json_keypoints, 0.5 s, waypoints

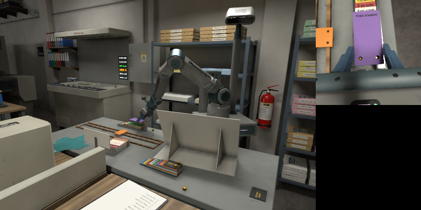R -151 -515 81, -38 -51 -78, -81 59 0, 57. Base. Camera 1346 -495 539, -97 7 -23, 7 100 1
{"arm": {"points": [-106.0, -454.1, 174.1, -120.0, -537.7, 80.9, -182.0, -492.4, 81.2]}, "base": [0.0, 0.0, 0.000]}

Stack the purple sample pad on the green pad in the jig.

{"arm": {"points": [-104.9, -455.4, 167.6, -123.5, -535.5, 74.4, -176.0, -497.4, 74.8]}, "base": [-0.3, 0.0, 0.000]}
